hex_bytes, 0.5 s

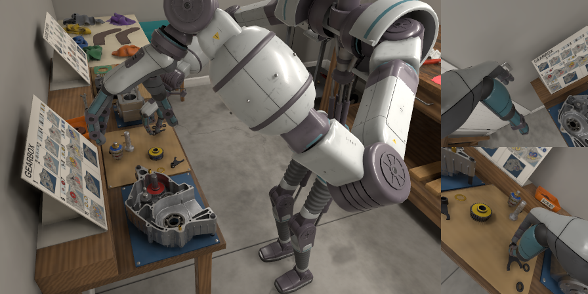R -276 859 1222, -1 100 -5, -82 -4 -56, 1, tips 22 43 153, 24 74 155, 9 55 79. L -156 375 548, 0 100 0, 94 0 35, 119, tips 22 14 152, 30 -130 154, 6 -130 154. Base. Camera 895, 2 61 79, 100 -3 0

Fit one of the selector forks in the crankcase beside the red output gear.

80C805756800800800FFF800800800800800800800800800800800800800800800000800800800800800800800800800800800800
